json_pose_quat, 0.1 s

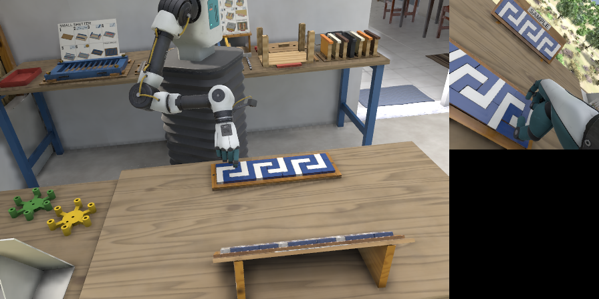R 330 -430 882, -1 6 -100, 52 -85 -5, 25, tips 16 19 106, 17 74 108, 7 43 74, -10 40 66, -21 40 59. Base. Camera 784 -1310 1536, -41 75 -52, 90 44 -8
{"arm": {"position": [0.330, -0.430, 0.882], "rotation": [0.029, -0.962, -0.272, -0.003], "gripper": 0.025, "thumb": [0.016, 0.019, 0.106], "index": [0.017, 0.074, 0.108], "middle": [0.007, 0.043, 0.074], "ring": [-0.010, 0.040, 0.066], "little": [-0.021, 0.040, 0.059]}, "base": [0.000, 0.000, 0.000]}

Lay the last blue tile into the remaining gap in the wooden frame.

{"arm": {"position": [0.376, -0.464, 0.895], "rotation": [0.011, -0.962, -0.272, -0.002], "little": [-0.021, 0.039, 0.060]}}
